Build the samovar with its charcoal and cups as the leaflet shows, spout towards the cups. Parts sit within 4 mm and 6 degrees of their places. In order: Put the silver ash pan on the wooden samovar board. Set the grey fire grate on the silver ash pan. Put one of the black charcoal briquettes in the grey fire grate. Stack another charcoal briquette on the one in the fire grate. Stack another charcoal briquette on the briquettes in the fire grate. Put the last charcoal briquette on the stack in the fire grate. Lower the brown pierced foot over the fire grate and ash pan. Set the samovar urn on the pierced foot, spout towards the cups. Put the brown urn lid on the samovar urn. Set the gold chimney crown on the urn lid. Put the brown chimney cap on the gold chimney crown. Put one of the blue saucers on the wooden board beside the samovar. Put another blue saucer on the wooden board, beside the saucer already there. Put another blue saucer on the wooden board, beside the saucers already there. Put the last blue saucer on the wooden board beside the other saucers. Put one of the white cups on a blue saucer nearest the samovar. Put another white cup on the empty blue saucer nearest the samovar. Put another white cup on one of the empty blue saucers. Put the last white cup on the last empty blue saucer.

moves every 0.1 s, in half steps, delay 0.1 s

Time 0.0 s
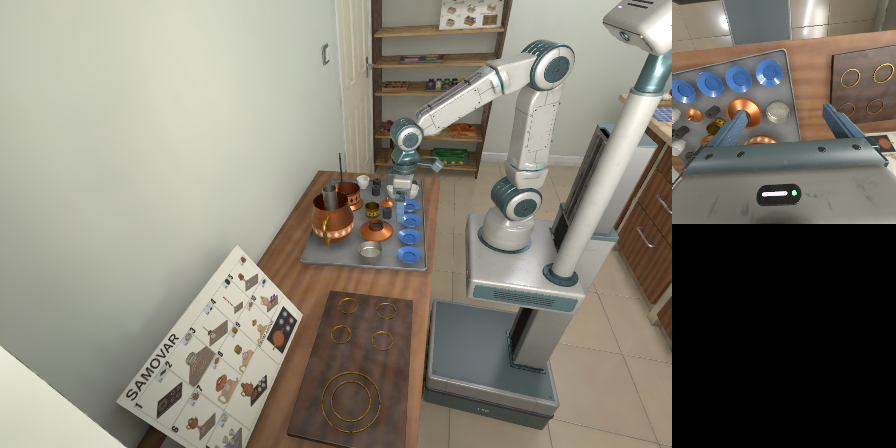C538 R536649452500600500472500404110e617558462

hold
R500496500
R500482500e500482500
R500466500e500464500
R500452500e500454500
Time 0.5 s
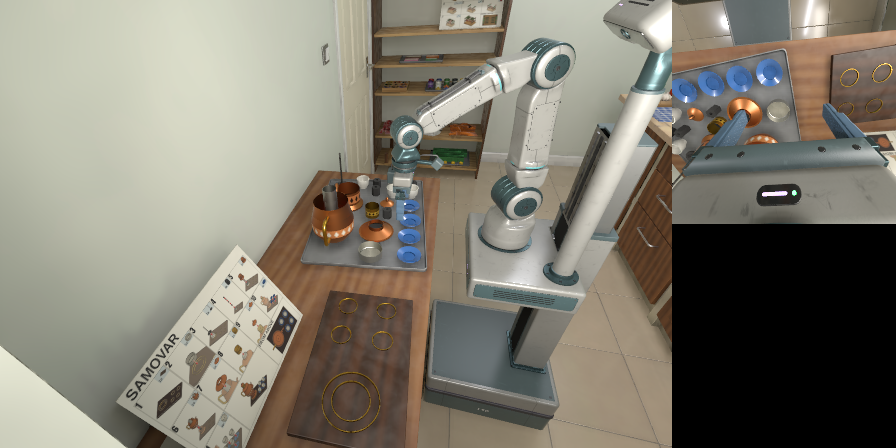C538 R535647452500600500472500404110e617557462

R500446500e504456501
R500448500e504458499
R500454500e502458500
R500460502e500458500
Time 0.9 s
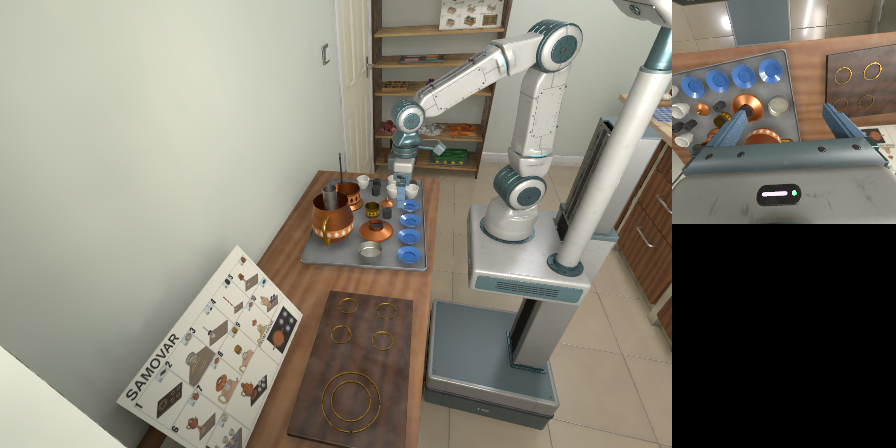C538 R536636452500600500472500404110e617548462

R500460500e500458500
R500462500e498458500
R500470500e496458499
R500484500e496472499
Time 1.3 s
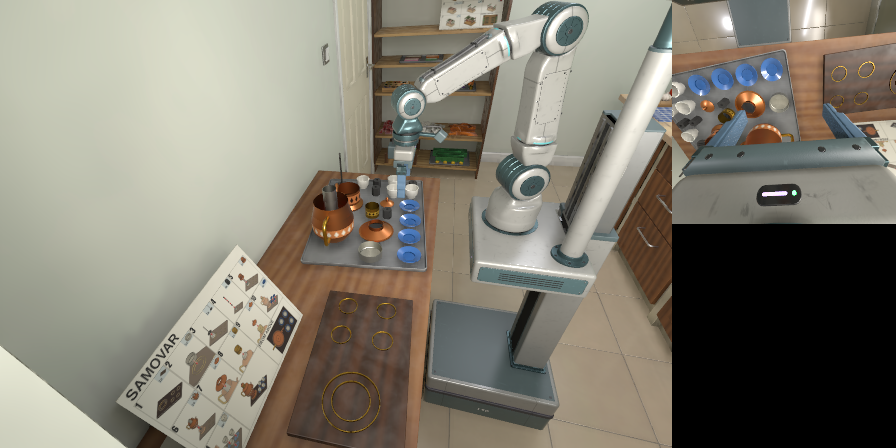C538 R536628452500600500472500404110e617539462

hold
hold
hold
hold
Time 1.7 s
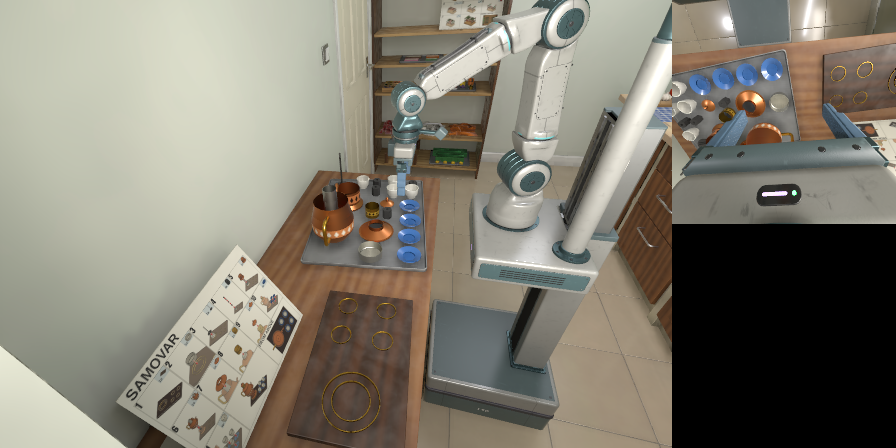C538 R536627452500600500472500404110e617535462

R486510511500496500486
R474524520500490502500
R465554526501480506500
R467578525502470508500
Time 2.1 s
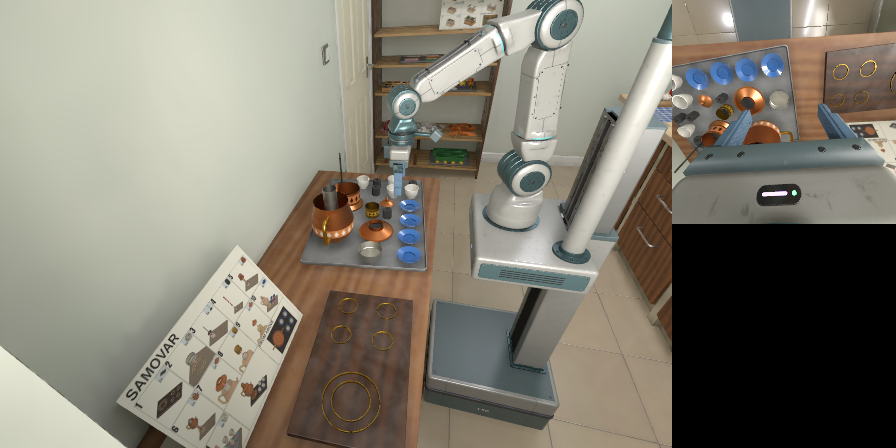C538 R532630454499600500476500403096e614536462

R468594525502464510500
R467596525500462510500
R466598523500462510500
R466598523500462510500
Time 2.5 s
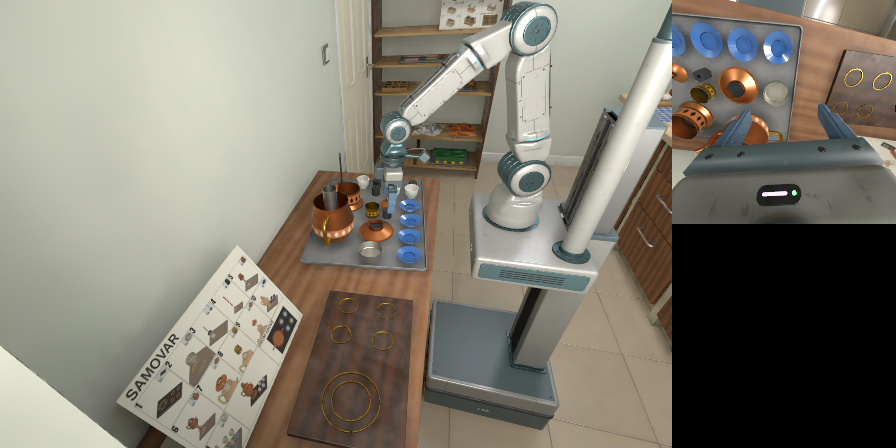C538 R525650459493600499502500400096e602538463

R466598523499462513500e421526513
R466596523498462511500e419532521
R466596523498462511500
R466596523496464511500
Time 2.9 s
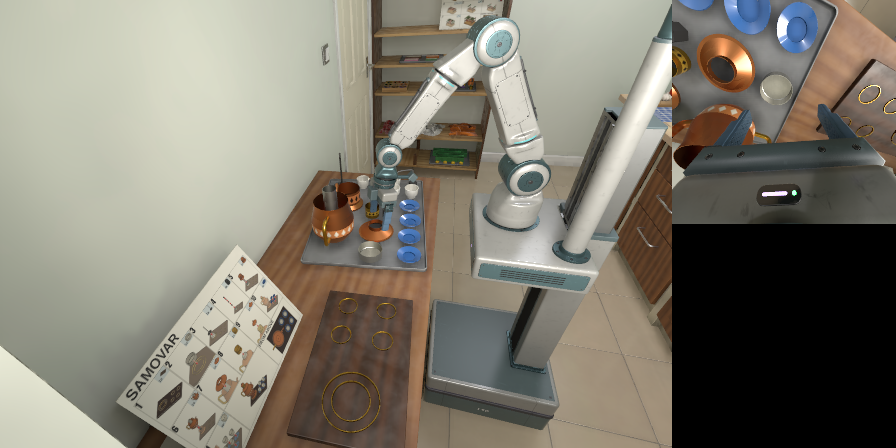C538 R518670464487599496529500404096e585543466

R473590518496470509500
R480580510497480507500
R488560502499490504500
R496540499
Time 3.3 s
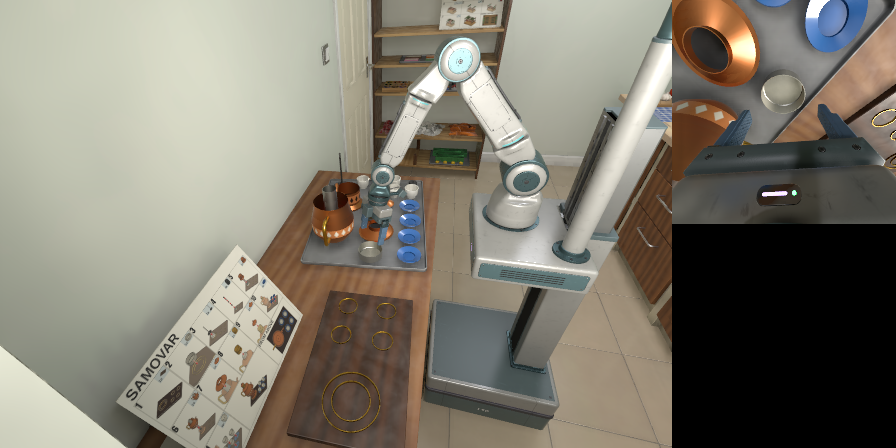C538 R513688467483598490546499411096e569553476

R500518500
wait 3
R500500500
hold
hold
R498520498
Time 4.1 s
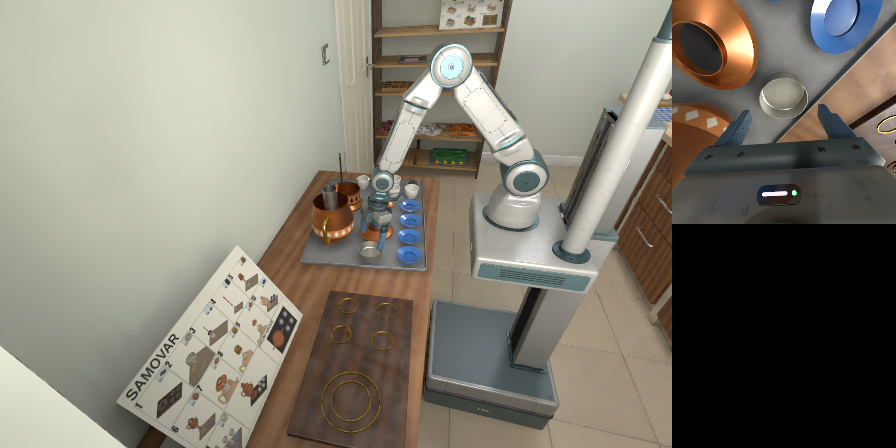C538 R513692467483598490547500412096e565557477

R495540497
R493552497
R495550497502500500500
R496542499
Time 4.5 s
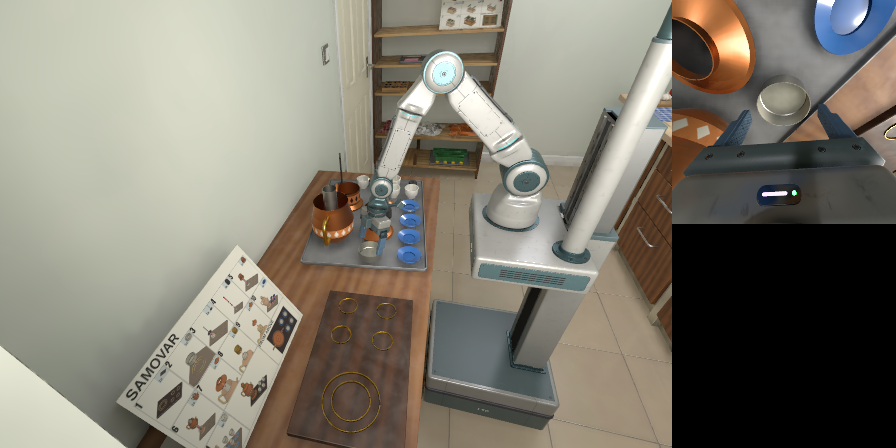C538 R512698467483598490547499412096e560561478

R498532498
R498518500
hold
hold
